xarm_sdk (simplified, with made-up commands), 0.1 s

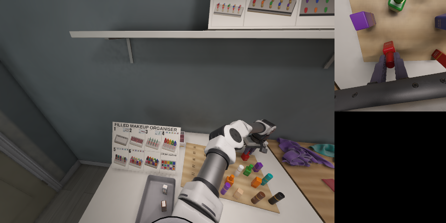R 752 -466 81, 1 1 -100, -6 100 1, 17. Base. Camera 258 9 712, 82 8 -57, 10 -99 0
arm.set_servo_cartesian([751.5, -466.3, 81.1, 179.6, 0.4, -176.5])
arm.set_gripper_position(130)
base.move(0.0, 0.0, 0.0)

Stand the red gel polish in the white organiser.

arm.set_servo_cartesian([751.5, -466.3, 87.1, 179.6, 0.4, -176.5])
arm.set_gripper_position(0)
base.move(0.0, -0.2, 0.0)
